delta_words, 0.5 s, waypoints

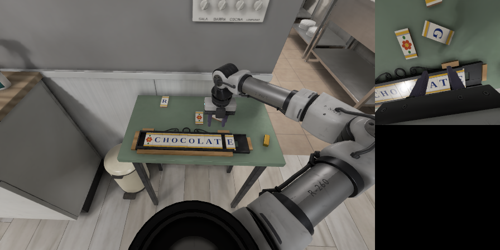R 118 536 458, 0 100 0, 100 0 -3, 46. Camera 594, 0 77 64, 100 0 0

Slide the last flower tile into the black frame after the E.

R left 64 down 12 away 76 tipaway 0
